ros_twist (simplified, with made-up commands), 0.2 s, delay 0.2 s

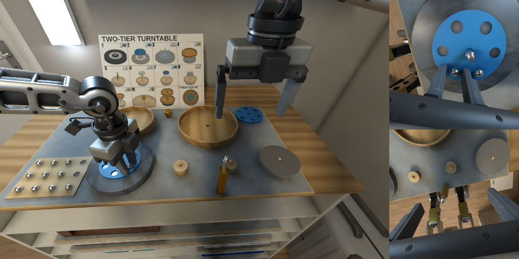R 384 -124 238, 0 0 -100, 0 -100 0, 110. L 406 160 54, 0 0 -100, 95 -30 0, 27. Base. Camera 124 -4 422, 75 -4 -66, -5 -100 0

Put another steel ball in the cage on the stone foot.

right_twist: {linear: {x: 0.000, y: 0.000, z: 0.000}, angular: {x: 0.00, y: 0.00, z: 0.00}}
right_gripper: {position: 0.110}
left_twist: {linear: {x: -0.004, y: 0.026, z: 0.095}, angular: {x: 0.00, y: 0.00, z: 0.00}}
left_gripper: {position: 0.027}
cmd_vel: {linear: {x: 0.000, y: 0.000}, angular: {z: 0.00}}
